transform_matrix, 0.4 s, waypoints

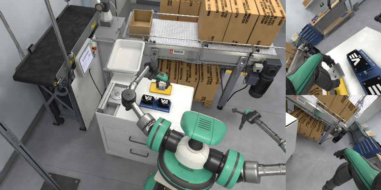R 453 -205 200, 0 0 -100, 100 0 0, 96, tips 15 -12 123, 21 106 124, 4 106 125, -13 107 122, -28 104 102. L 531 406 120, 0 -1 -100, -34 94 -1, 44, tips 15 -18 124, 24 -76 125, 6 -77 125, -10 -43 56, -22 -42 51. Base. Camera -559 -17 1433, 56 30 -77, 49 -87 1
right matrix: 0.001 1.000 0.000 0.453 1.000 -0.001 0.000 -0.205 0.000 0.000 -1.000 0.200; gripper: 0.096; thumb: 0.015 -0.012 0.123; index: 0.021 0.106 0.124; middle: 0.004 0.106 0.125; ring: -0.013 0.107 0.122; little: -0.028 0.104 0.102
left matrix: -0.939 -0.344 0.000 0.531 -0.344 0.939 -0.007 0.406 0.003 -0.007 -1.000 0.120; gripper: 0.044; thumb: 0.015 -0.018 0.124; index: 0.024 -0.076 0.125; middle: 0.006 -0.077 0.125; ring: -0.010 -0.043 0.056; little: -0.022 -0.042 0.051
base: 0.000 0.000 0.000

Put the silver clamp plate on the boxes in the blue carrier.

left matrix: -0.989 0.150 -0.012 0.504 0.150 0.989 0.001 0.407 0.012 -0.001 -1.000 0.121; gripper: 0.029; thumb: 0.016 -0.039 0.120; index: 0.023 -0.065 0.123; middle: 0.006 -0.066 0.123; little: -0.021 -0.041 0.052
base: 0.000 -0.001 0.000
